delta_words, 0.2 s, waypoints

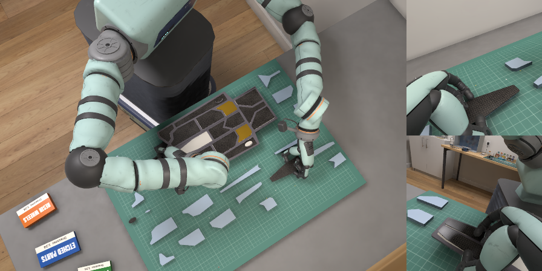R -114 972 181, -44 86 -25, -51 -1 86, 16, tips 14 19 91, 14 59 92, 5 37 61. L 251 999 183, -42 87 -26, -54 -1 84, 17, tips 14 -19 90, 14 -61 92, 6 -37 62. Base. Camera 1016, 0 96 27, 100 0 0

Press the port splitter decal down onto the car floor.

R right 5 up 5 near 7 tipnear 2 tipright 1t500501500i500500500m500500501 L up 2 near 1 tipaway 0 close 15t500498499i501505498m500500498 B500500500
